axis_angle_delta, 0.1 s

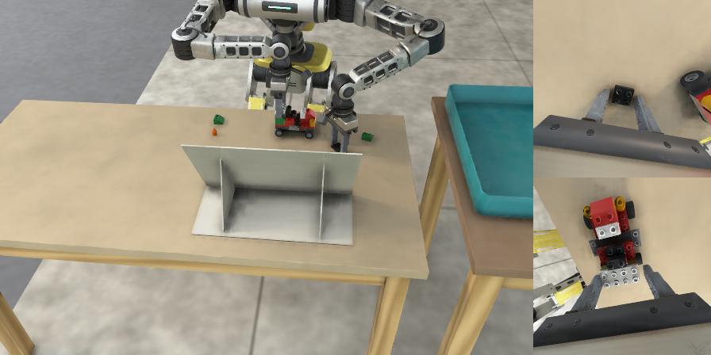R 321 53 89, 0 0 -100, 99 10 0, 72. L 375 255 12, 0 0 -100, -73 -68 0, 44. Base. Camera 1622 380 948, -73 -21 -65, -26 97 -3

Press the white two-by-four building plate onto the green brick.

right position: 0.0 -0.1 -0.1; rotation: 0.55 0.78 0.31 0.1; gripper: 7.4
left position: 0.0 0.1 0.1; gripper: 0.4
base: 0.0 0.0 0.0
